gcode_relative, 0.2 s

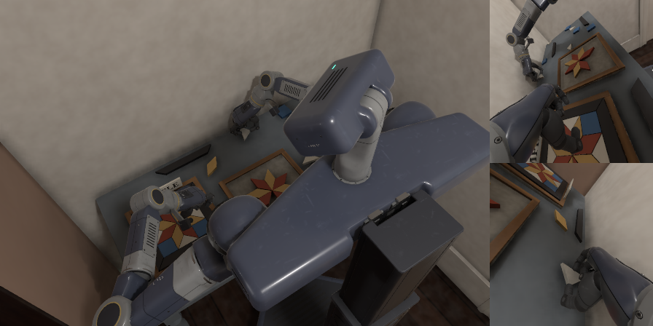R 623 -89 16, 1 0 -100, 24 97 0, 17, tips 17 24 107, 17 69 107, 6 44 65, -10 40 58, -21 40 53. L 372 224 86, 0 -1 -100, -26 97 -1, 33, tips 16 -14 108, 16 -80 110, 6 -43 74, -10 -40 66, -22 -39 59. Base. Camera -238 335 1133, 54 -25 -81, -52 -85 -8

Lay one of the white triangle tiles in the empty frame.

T1 G91 G1 X-0.4 Y-0.1 Z2.1 A0.0 B0.0 C-0.5 S2.1
T1 M100 (thumb) 0.4 -3.5 1.1
T1 M100 (index) -0.2 2.7 1.5
T1 M100 (middle) 0.0 0.5 -1.5
T1 M100 (little) -0.2 0.4 -0.9
T2 G91 G1 X0.0 Y0.0 Z0.0 A0.0 B0.0 C0.0 S33.1
